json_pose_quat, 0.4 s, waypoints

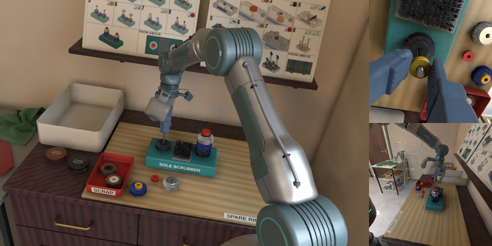R 628 278 160, -10 1 -99, -99 11 10, 24. Camera -409 270 855, 84 -5 -54, 1 -99 11
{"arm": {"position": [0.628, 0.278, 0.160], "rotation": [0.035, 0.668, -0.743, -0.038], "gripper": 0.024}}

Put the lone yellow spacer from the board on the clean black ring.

{"arm": {"position": [0.628, 0.278, 0.107], "rotation": [0.035, 0.667, -0.743, -0.038], "gripper": 0.000}}
